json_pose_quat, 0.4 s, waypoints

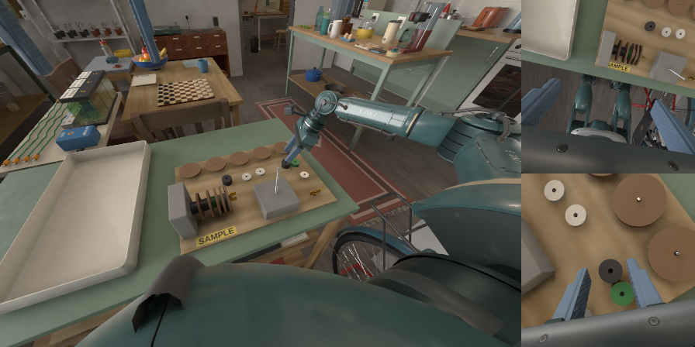R 524 -301 69, 17 42 -89, 92 -38 -1, 44. L 413 59 424, 0 0 -100, 0 -100 0, 110. Base. Head -22 46. Camera 104 -29 484, 64 -25 -73, -37 -93 0
{"right": {"position": [0.524, -0.301, 0.069], "rotation": [0.132, -0.809, -0.540, -0.192], "gripper": 0.044}, "left": {"position": [0.413, 0.059, 0.424], "rotation": [0.000, 1.000, 0.001, 0.000], "gripper": 0.110}, "base": [0.000, 0.000, 0.000], "head": [-0.377, 0.811]}

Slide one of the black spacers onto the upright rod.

{"right": {"position": [0.523, -0.301, 0.044], "rotation": [0.132, -0.810, -0.539, -0.192]}, "head": [-0.377, 0.810]}
